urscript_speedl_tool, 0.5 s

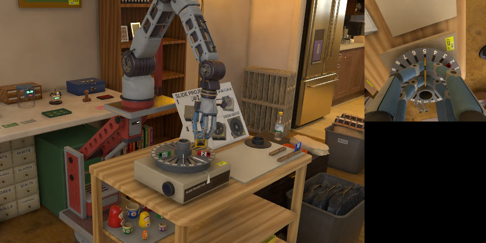R 94 518 1437, -10 99 -6, 50 0 -87, 0, tips 18 -7 147, 18 7 147, -18 7 146, -18 -7 146. Base. Camera 1542, 1 31 95, 100 -3 0

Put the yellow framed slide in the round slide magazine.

speedl(in_tool([0.003, 0.001, 0.010, 0.00, 0.00, -0.02]), a=5)
rq_move(254)
set_thumb([0.000, 0.000, 0.000])
set_index([0.000, 0.000, 0.000])
set_middle([0.000, 0.000, 0.000])
set_ring([0.000, 0.000, 0.000])
set_base([0.000, 0.000, 0.000])
